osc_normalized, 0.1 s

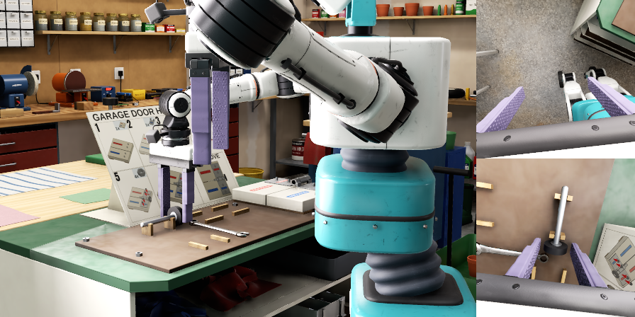R 476 -333 38, 1 0 -100, 86 -51 1, 60. L 280 220 283, 0 0 -100, 0 -100 0, 128. Base. Camera 85 1201 437, 16 -97 -17, -99 -16 0

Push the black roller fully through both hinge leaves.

[0.000, 0.000, 0.000, 0.000, 0.000, 0.000, 0.68, 0.000, 0.000, 0.000, 0.000, 0.000, 0.000, -1.00, 0.000, 0.000, 0.000]
